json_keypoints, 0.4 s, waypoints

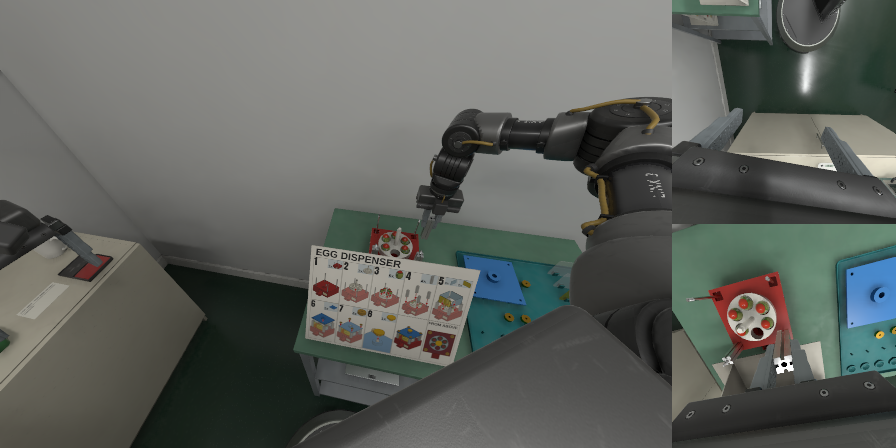R 488 -481 238, 0 0 -100, -55 -83 0, 20. L 430 280 461, 0 0 -100, -71 71 0, 110. Base. Camera 124 -31 774, 63 -26 -73, -38 -93 0
{"right": {"points": [488.3, -481.4, 358.2, 499.0, -464.7, 238.2, 477.0, -497.8, 238.2]}, "left": {"points": [429.9, 279.3, 580.7, 383.7, 325.5, 461.0, 475.7, 233.7, 460.5]}, "base": [0.0, 0.0, 0.000]}

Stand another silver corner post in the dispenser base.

{"right": {"points": [639.2, -412.5, 364.9, 645.0, -404.2, 244.9, 633.9, -420.9, 244.9]}, "left": {"points": [430.3, 279.7, 580.8, 384.0, 325.8, 461.0, 476.0, 234.0, 460.6]}}
